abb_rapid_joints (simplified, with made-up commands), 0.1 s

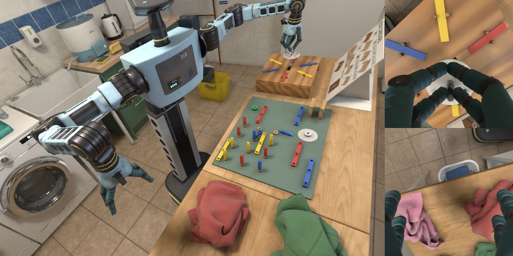R joints -47 85 65 114 -86 108 110, 361 -440 258, 0 0 -100, 0 100 0, 112, tips 19 -66 131, 19 66 131, -19 66 131, -19 -66 131. L joints 92 109 -86 87 -95 99 44, 258 654 202, -8 4 -100, 39 92 1, 0, tips 19 5 131, 19 -9 131, -19 -8 131, -19 12 131. Torso joints 724. Base. Camera 796 -450 776, -62 40 -68, 67 71 -19
T_ROB_R: MoveAbsJ [-46.9,84.7,64.9,113.6,-86.1,107.8,109.7], v10, fine, tool0;
T_ROB_R: g_MoveTo 111.7;
T_ROB_R: Set_thumb [18.6,-65.8,131.2];
T_ROB_R: Set_index [18.6,65.7,131.2];
T_ROB_R: Set_middle [-18.6,65.7,131.2];
T_ROB_R: Set_ring [-18.6,-65.7,131.2];
T_ROB_L: MoveAbsJ [92.3,109.3,-86.4,87.3,-95.1,99.2,44.4], v10, fine, tool0;
T_ROB_L: g_MoveTo 0.0;
T_ROB_L: Set_thumb [18.8,4.5,130.7];
T_ROB_L: Set_index [18.6,-8.6,130.7];
T_ROB_L: Set_middle [-18.6,-7.6,131.4];
T_ROB_L: Set_ring [-18.6,12.0,131.1];
Set_torso [724.3];
Set_base [0.0,0.0,0.0];

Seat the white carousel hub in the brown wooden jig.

T_ROB_L: MoveAbsJ [91.9,109.0,-86.4,87.5,-95.5,99.8,46.6], v20, fine, tool0;
T_ROB_L: Set_thumb [18.8,2.3,129.8];
T_ROB_L: Set_index [18.6,-5.4,129.5];
T_ROB_L: Set_middle [-18.6,-2.4,129.7];
T_ROB_L: Set_ring [-18.6,6.8,129.5];
